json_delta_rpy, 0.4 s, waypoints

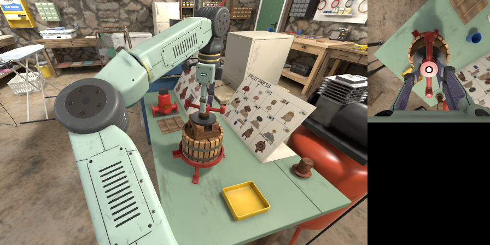R 722 153 288, 0 0 -100, 100 1 0, 36. Base. Camera 237 33 563, 75 31 -58, 38 -92 0

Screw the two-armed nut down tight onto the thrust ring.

{"arm": {"position": {"x": 1.2, "y": -0.4, "z": -0.1}, "rotation": {"roll": 0.0, "pitch": 0.0, "yaw": -51.1}, "grip": 0.00}}
